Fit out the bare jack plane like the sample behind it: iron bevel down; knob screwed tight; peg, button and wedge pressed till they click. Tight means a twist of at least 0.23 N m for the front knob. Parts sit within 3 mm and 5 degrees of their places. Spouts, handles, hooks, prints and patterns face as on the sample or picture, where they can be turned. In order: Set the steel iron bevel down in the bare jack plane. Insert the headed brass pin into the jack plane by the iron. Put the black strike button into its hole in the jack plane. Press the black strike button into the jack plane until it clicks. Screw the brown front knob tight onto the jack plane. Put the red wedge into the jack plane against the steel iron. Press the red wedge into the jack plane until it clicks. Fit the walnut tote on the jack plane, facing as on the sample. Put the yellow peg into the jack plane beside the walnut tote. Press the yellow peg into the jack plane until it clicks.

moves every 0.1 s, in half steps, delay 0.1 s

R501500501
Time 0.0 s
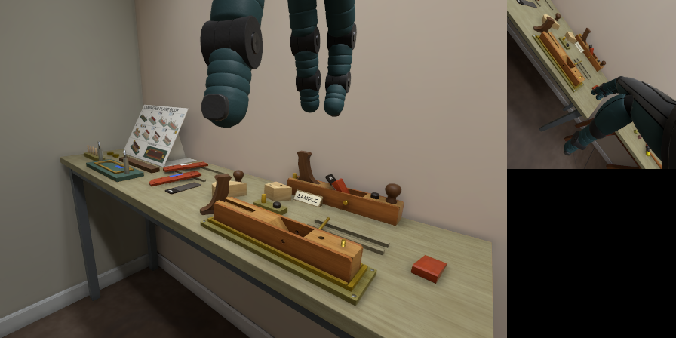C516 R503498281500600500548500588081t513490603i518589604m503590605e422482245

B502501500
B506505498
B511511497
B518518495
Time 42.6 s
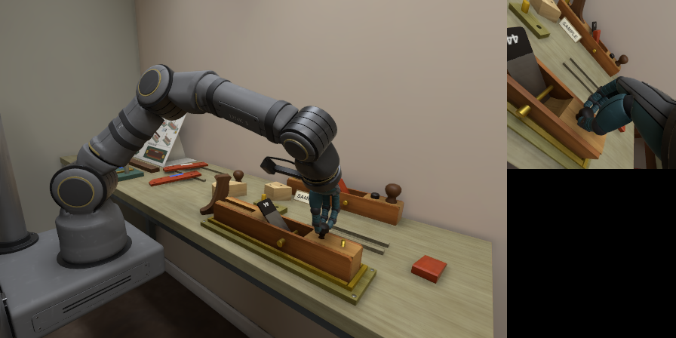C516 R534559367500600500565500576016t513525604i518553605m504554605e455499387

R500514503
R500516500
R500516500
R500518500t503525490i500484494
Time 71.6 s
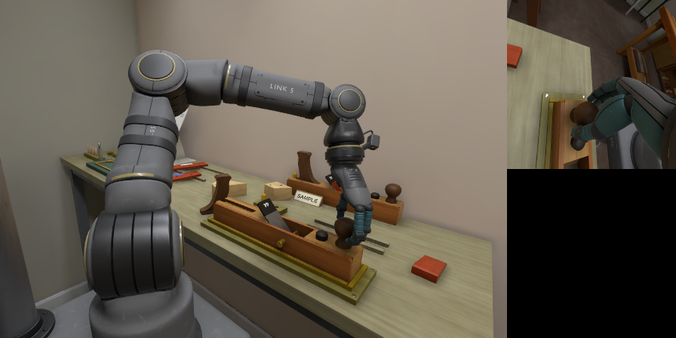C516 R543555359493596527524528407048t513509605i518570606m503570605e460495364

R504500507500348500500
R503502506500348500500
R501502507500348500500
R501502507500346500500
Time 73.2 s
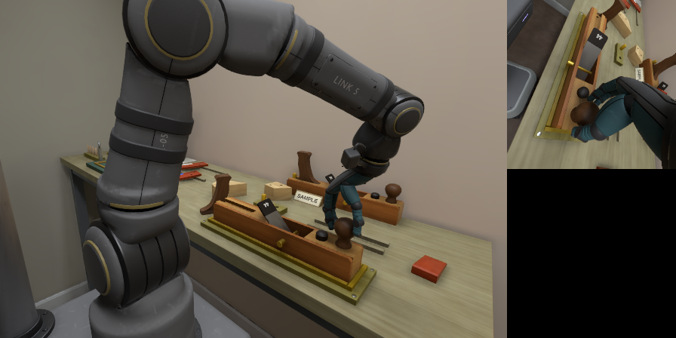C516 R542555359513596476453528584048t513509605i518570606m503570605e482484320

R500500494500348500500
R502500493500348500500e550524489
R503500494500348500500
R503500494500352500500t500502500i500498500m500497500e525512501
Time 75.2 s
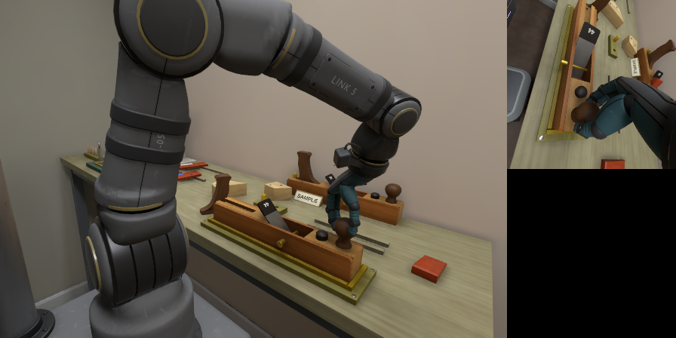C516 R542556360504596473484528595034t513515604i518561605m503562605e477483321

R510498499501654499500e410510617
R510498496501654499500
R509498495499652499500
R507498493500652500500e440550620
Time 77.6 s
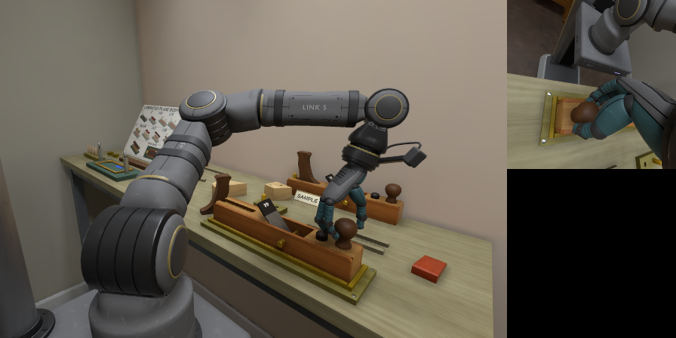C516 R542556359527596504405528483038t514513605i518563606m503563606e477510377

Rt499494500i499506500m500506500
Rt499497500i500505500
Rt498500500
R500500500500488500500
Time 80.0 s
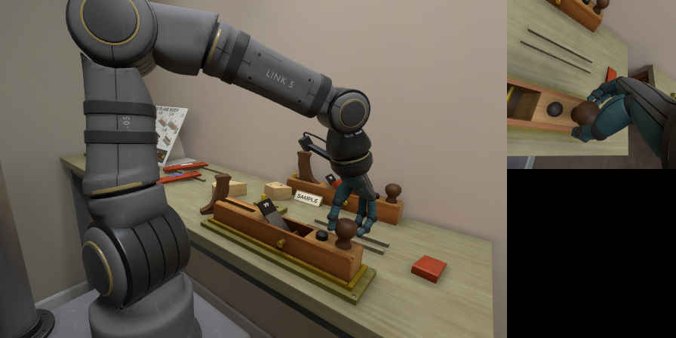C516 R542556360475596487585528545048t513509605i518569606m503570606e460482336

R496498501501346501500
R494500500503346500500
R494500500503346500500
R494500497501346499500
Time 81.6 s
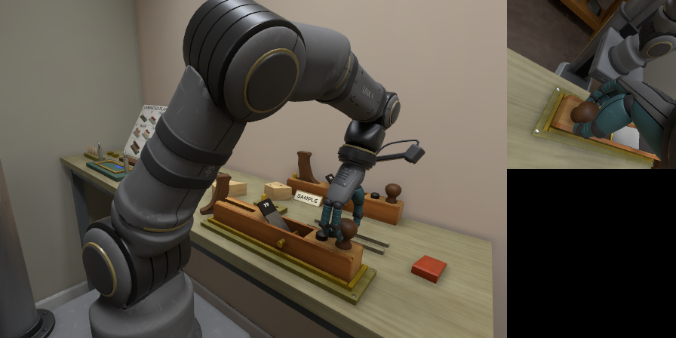C516 R543556359523596515420527447035t514514605i518562606m503562606e498492313

R496500504500602500500t500517496i499493498m501497498
R496500507500632500500i499492498e477486502
R496498507500648500500t501519496i500489498m500493498e463476505
R497498508500654500500e450470508
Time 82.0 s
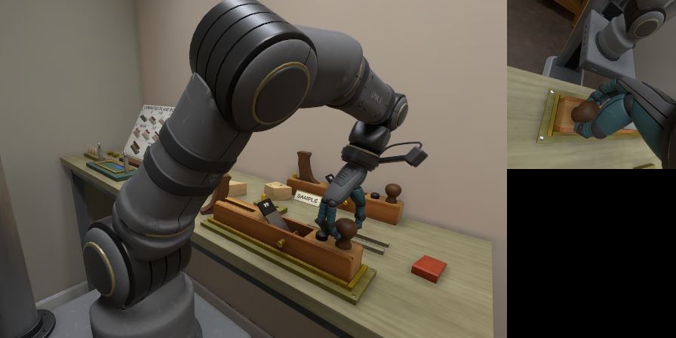C516 R543556359527596505406528481034t513516604i518562605m504563605e498493311

R500498508500654500500e442466514
R503498509500654500500
R504498507500654500500
R504498507500654500500e411464557
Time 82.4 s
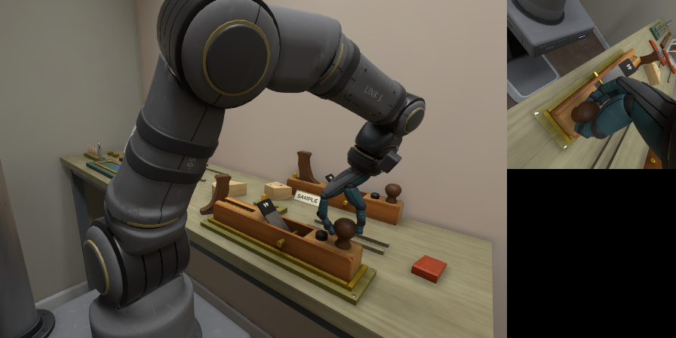C516 R542556359522596483424528558034t512516604i518562605m503563605e490488313

R505498506501654499500e403468580
R507500504501652499500e399476606
R510500502500652500500e403490619
R510498502500652500500t503518496e408504624
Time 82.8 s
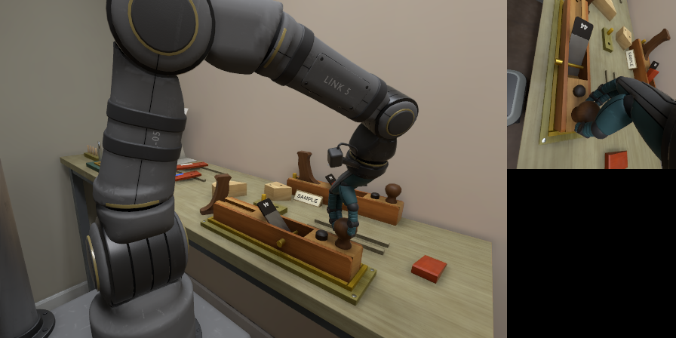C516 R542556360502596472494528596034t512516604i518562605m503563605e475482323

R510498499500652500500e416520623
R510498496501652499500e423534625
R509500495501652499500e433546621
R507498493499652499500e445560623
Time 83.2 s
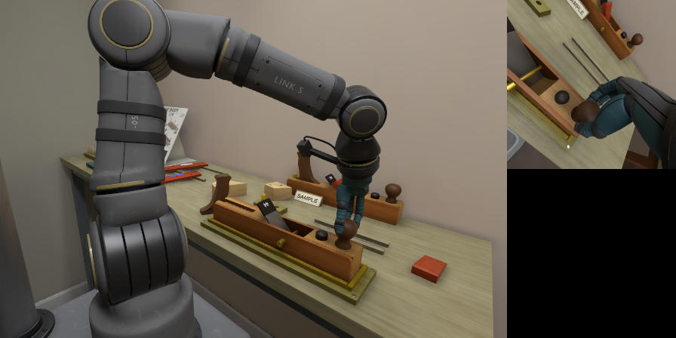C516 R542556360480596480568528568034t513516605i519562605m503563605e461484343

R507498493499652499500
R506498492500654500500
R503498492500654500500
R503500492500654500500
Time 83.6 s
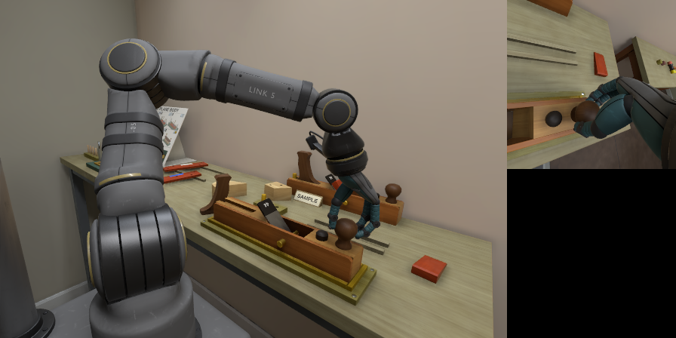C516 R543556360473596502596528494034t514516605i519562605m503562605e453495363

R500498492500654500500
R499498490500654500500
R497498491499654501500
R496498493499654501500e568568543
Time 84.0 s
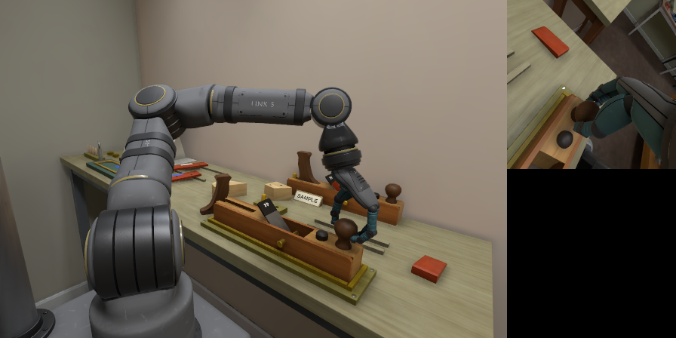C516 R543556360484596522559528424034t514516605i518562605m503562605e456510378

R495498494499652501500e574560532
R493500496501652501500e573526511
R493500496501652501500e563474482
R493498498501654501500e551430455
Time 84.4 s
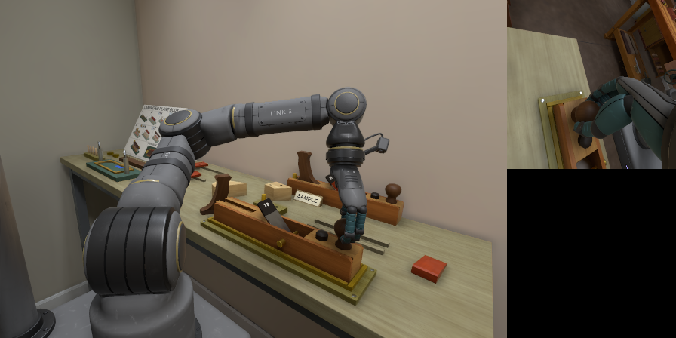C516 R543556359506596527482527406033t513516605i518561605m503562605e467520384

R493498501501654501500e543410438
R494498503501640501500t501510498i499495499m500497499e538430447
R494498503501618501500t501500500i500501500m500500501
R497498503501582501500t501499500m500501500
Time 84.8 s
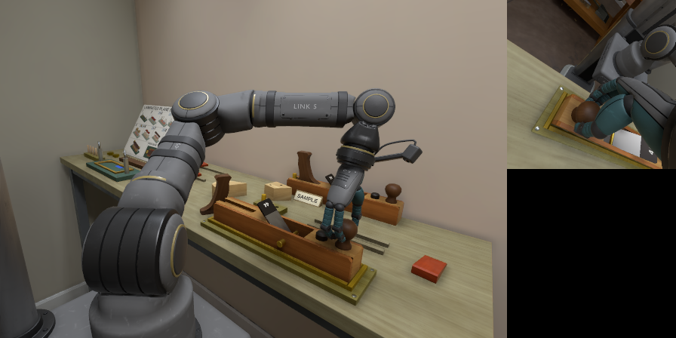C516 R543556359525596514417528451034t512515605i518561605m503562605e474509377

R497498503501548501500t501499500i500502500m500502500
Rt501499500i500502500m500502500
R500498500t501498500i500503500m500503500
Rt501495500i500506500m500505500
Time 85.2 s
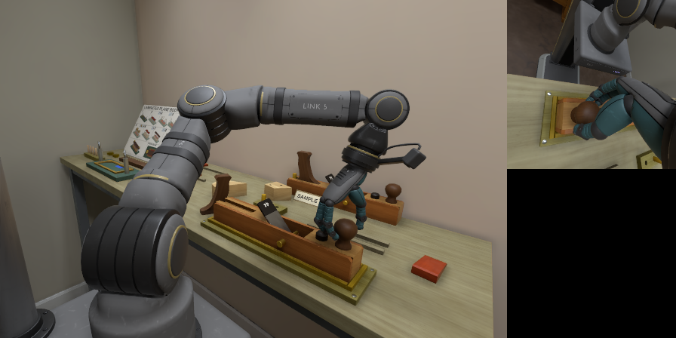C516 R542556359527596504405528484039t512513605i518563605m503564605e477508376

hold
Rt500497500m500503500
R500500500500496500500
R501500499500476500500t500501500
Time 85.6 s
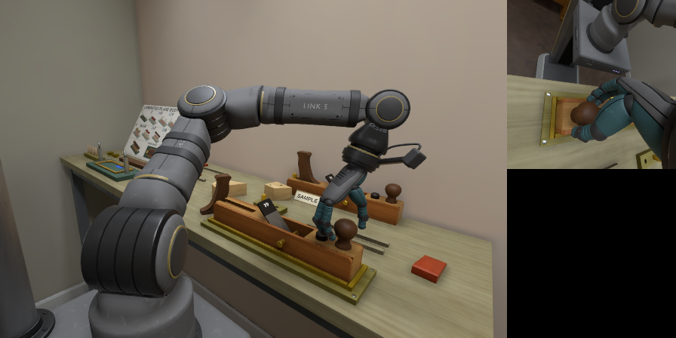C516 R542556359527596504405528485048t513508605i518569605m503569605e477508375

R503498497500450500500
R504498496500410500500
R504498496500380500500
R506500497500358500500
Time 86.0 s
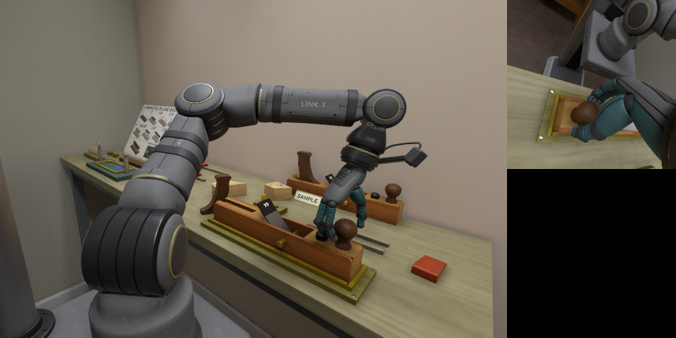C516 R542556359526596510411528464047t513509605i518569605m503569605e475507375

R507500499499350501500
R507500499499348501500
R508498500497348500500
R507498502500348500500
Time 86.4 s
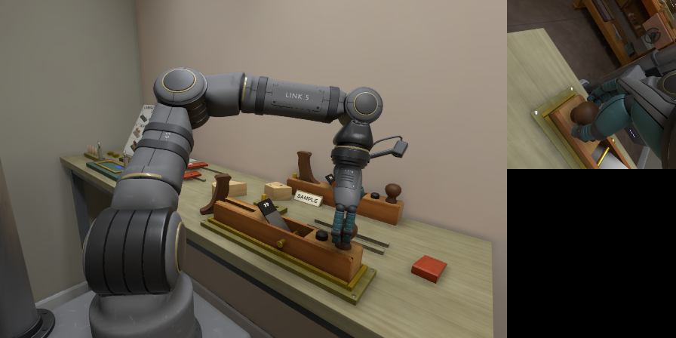C516 R543556359510596526463528411047t513509605i518569605m503569605e467500371

R508500503500346500500
R507500504500346500500
R505500506500348500500
R504500507499348499500
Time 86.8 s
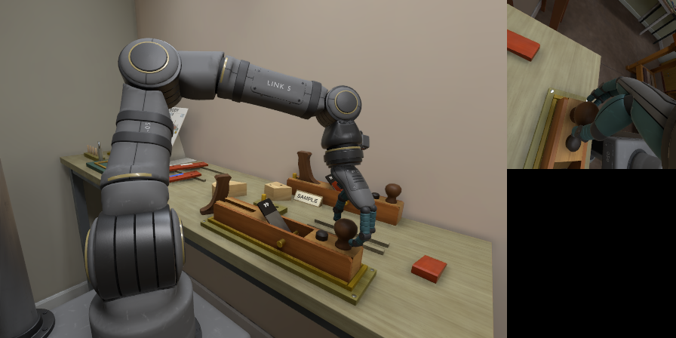C516 R543556359487596525543528414047t513509605i518569605m503569605e459491359

R501502507500348500500
R501502507500348500500
R500502506500348500500
R500502506500348500500e520488451
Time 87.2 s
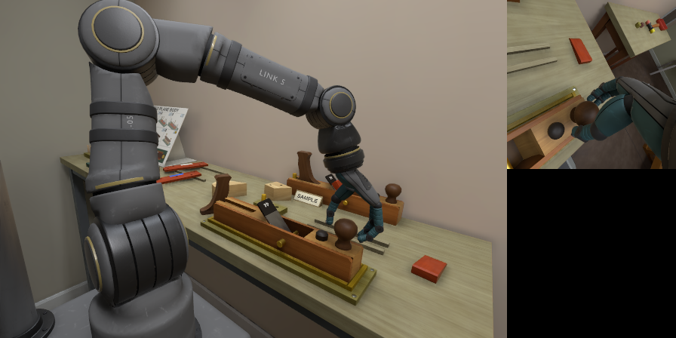C516 R543556360473596507593528476047t513509605i518569605m503569605e457484342

R498502504499348499500e526492470
R497500506499346499500e537494479
R496500504501346499500
R496498504501346499500
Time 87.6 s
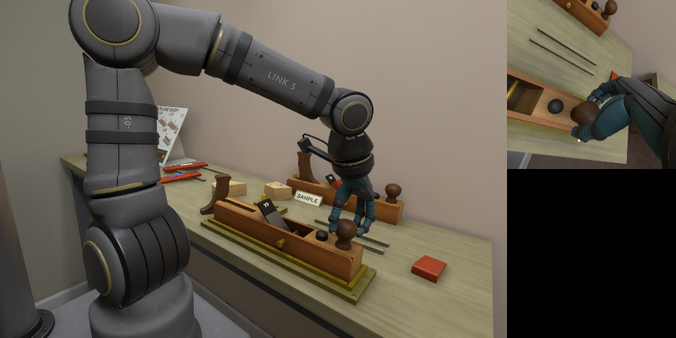C516 R542556360477596484580528553047t513509605i518569605m503569605e461482335

R496500501503346500500
R496498498500346500500
R494500497500346500500
R496500496500346500500
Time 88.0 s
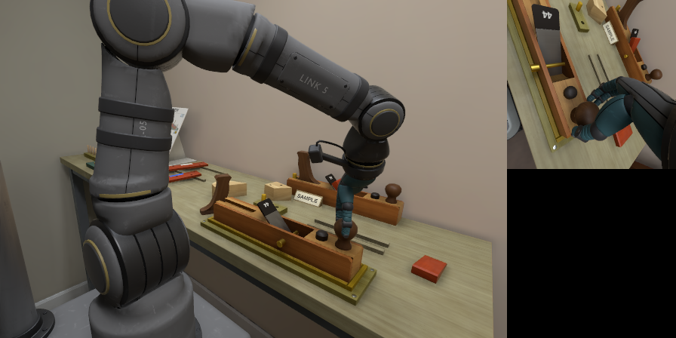C516 R542556360496596473512527595047t513509605i518569605m503569605e472482327

R496500496500348500500e582524450
R497500494500348500500
R497500494500348500500e567528475
R500500494500348500500
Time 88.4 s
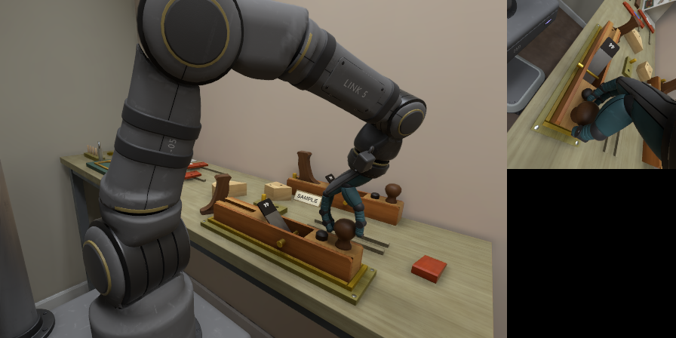C516 R542556359518596479436528572047t513509605i518569605m503569605e485485318

R502498493500348500500e548524493
R504498493500348500500
R504498493500352500500t500503500i499497500m500497500e525512501
R503500497499372501500t500509500i499491500m500492500e523512492
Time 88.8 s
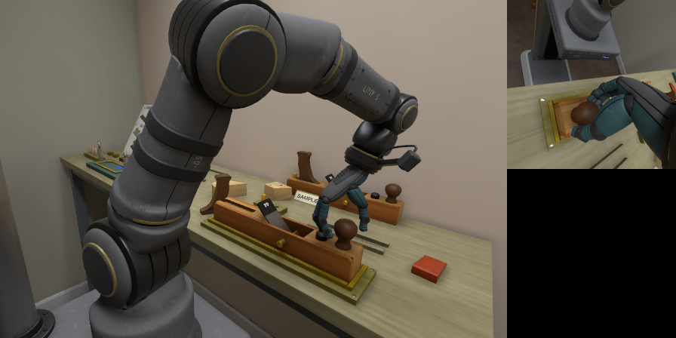C516 R542556359528596500404528500047t513509605i518569605m503569605e493489316

R503500497499398501500t500506500i500493500m500494500e523516481
R501500499499436501500t500508499m500498499
R501500499500468500500t500517496i500492498m500497498
Rt501528492i499485496m501493498
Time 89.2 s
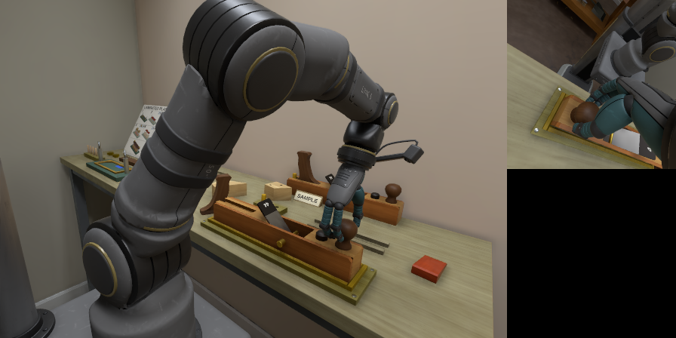C516 R543556358522596516423527443037t514514605i518563605m503563605e497491313

R499500501t501528491i499484495
Rt500529491i499482495m501490498
hold
R497498500500512500500
R496500501500532500500
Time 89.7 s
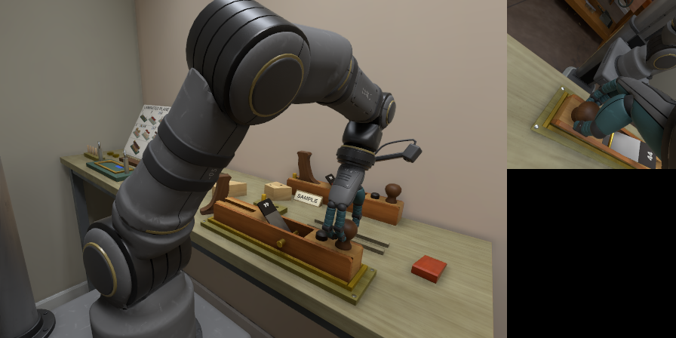C516 R543556358521596517426527439033t515516604i517561605m504562605e497492313

R496500504500566500500
R494500505500606500500
R496500507500638500500e480488502
R497500508500654500500e466480505
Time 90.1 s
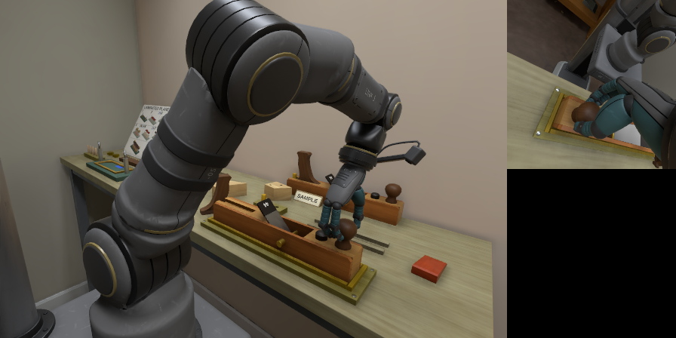C516 R543556359525596511412528462033t514516604i517560605m504562605e497492313

R498500510500660500500e452474510
R501500510500660500500e440470515
R503498509500660500500e430466525
R505500509500660500500e421466539
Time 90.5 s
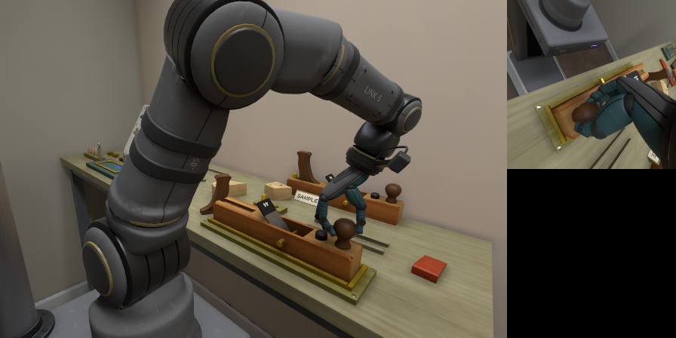C516 R542556359525596487414528542033t513516604i517560605m504562605e491488314

R508500506501660499500
R510500505501660499500
R511500503501660499500
R511500500500660500500e408492595
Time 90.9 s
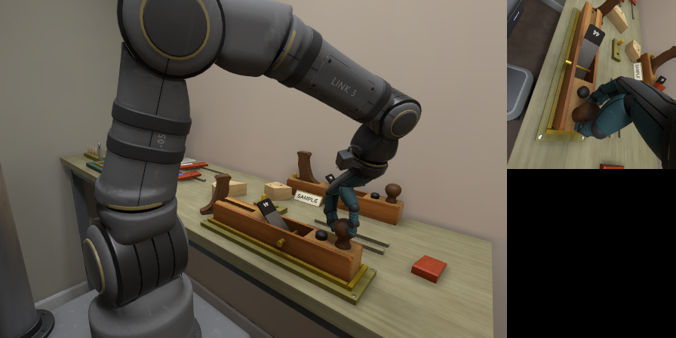C516 R542556360506596473478528594033t513516604i518561605m504563605e477483321

R511500500500660500500t503529490m500489497e412504599
R511500498500660500500e420516602
R510498493500660500500e426530614
R509498492500660500500e435548627
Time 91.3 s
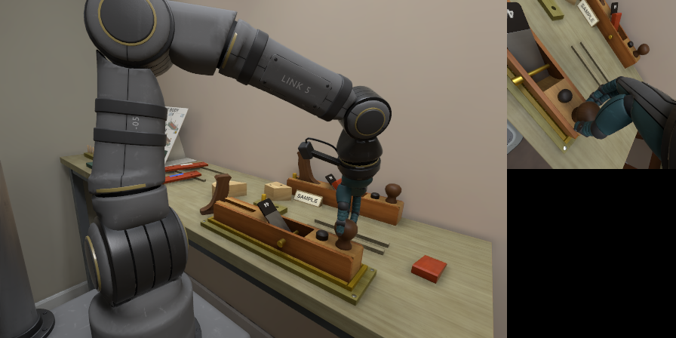C516 R542556360483596479559528576032t514517604i518561605m504563605e463482337

R507500490499660499500e448566637
R507500490497660500500e464584640
R506500489499660501500e484596635
R503500489499660501500
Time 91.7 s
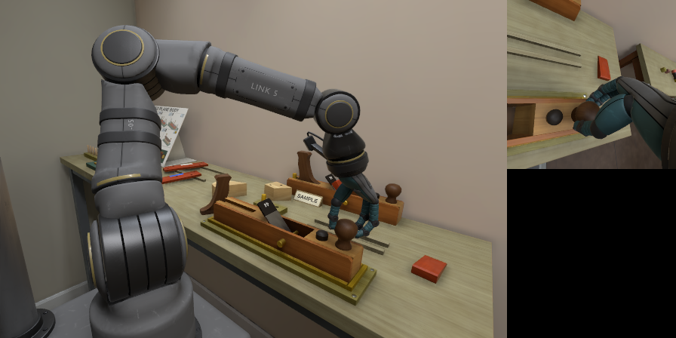C516 R543556360473596500596527502032t515517604i518561605m503562605e453491358

R500500489499660501500
R498500489499660501500
R496500490499656501500
R495500491499648501500
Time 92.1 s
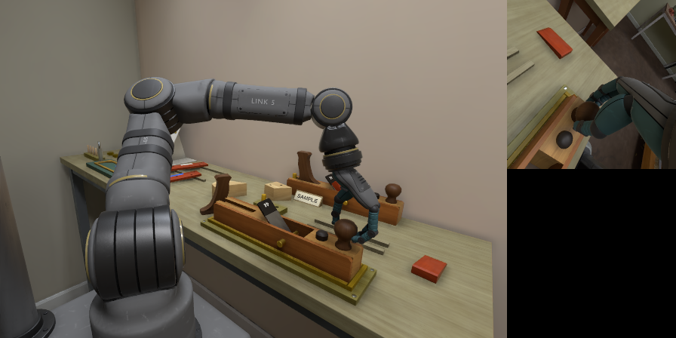C516 R543556360483596522562528427032t515516604i517561605m503562605e455507376

R493500493499630501500
R495500494500606503500e554540523
R493498496500586503500
R494498497500574503500
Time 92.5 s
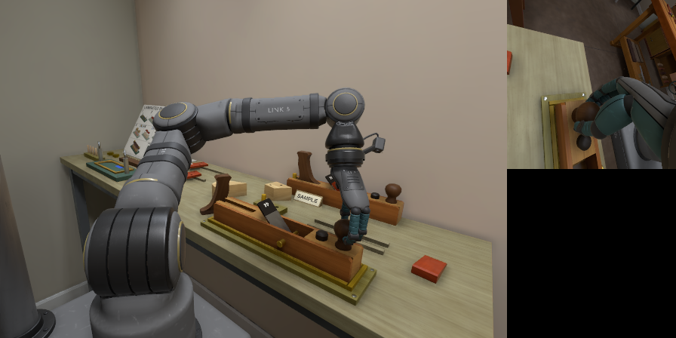C516 R544556359503596528495528404032t513516604i517560605m503562605e464517382

R493498498500570503500e534508501
R492498500500570503500e527488491
R492498500501570504500e522470482
R490498501503570503500t508530491i499485496e519458477
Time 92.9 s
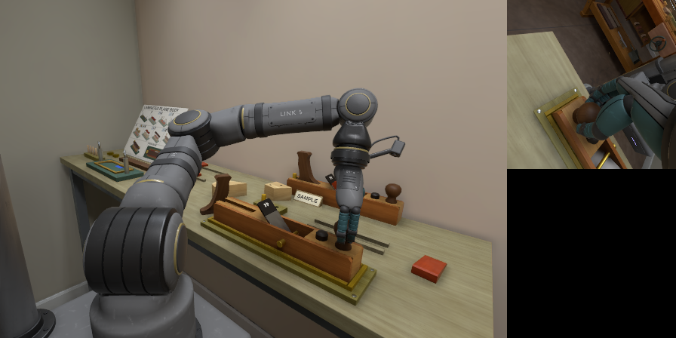C516 R544557359514596524458528414032t509516604i518559605m504563605e470519383

R492498500503562503500e516460476
R493498501501548501500t513530491e511468479
R491498503500536503500t516531490
R500498500500490500500t519531490i498488496m498488496e498506504
